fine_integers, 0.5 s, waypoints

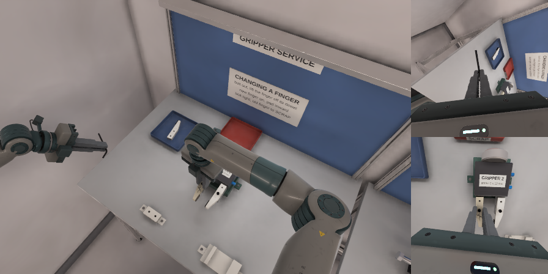R 599 -95 77, 0 0 -100, -45 -89 0, 17. L 630 277 135, 50 -50 -71, 50 -50 71, 5. Base. Camera 215 -200 906, 57 14 -81, 22 -97 -1
59873,-9489,7739,30555,-7269,-23,1669,63000,27748,13479,22045,9148,3811,474,0,0,0

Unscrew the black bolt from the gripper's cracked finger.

59889,-9502,7687,23853,-20359,18,1669,63003,27722,13476,22035,9174,3787,0,17,6,2
